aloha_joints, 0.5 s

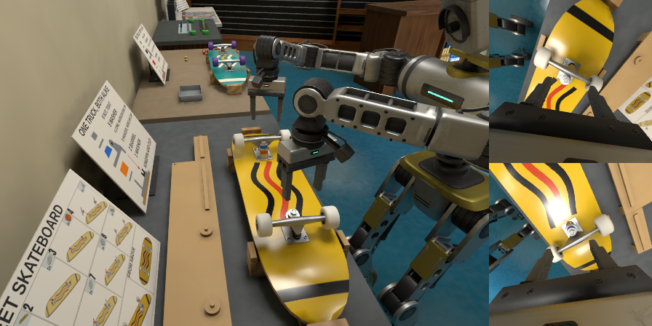R joints 85 58 -68 97 91 -106 -20, 451 -303 218, 1 4 -100, 86 -51 -1, 70. L joints 103 14 -95 65 -78 93 -36, 533 66 221, 0 0 -100, 100 5 0, 70. Torso joints 412. Base. Camera 840 517 645, -30 -78 -56, -93 36 -1
[1.791, 0.250, -1.655, 1.143, -1.369, 1.632, -0.628, 0.63, 1.486, 1.020, -1.188, 1.700, 1.594, -1.851, -0.355, 0.64, 0.412, 0.000, 0.000, 0.000]

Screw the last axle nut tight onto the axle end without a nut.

[1.791, 0.251, -1.655, 1.143, -1.369, 1.632, -0.627, 0.63, 1.499, 1.028, -1.194, 1.665, 1.563, -1.886, -0.469, 0.64, 0.412, 0.000, 0.000, 0.000]
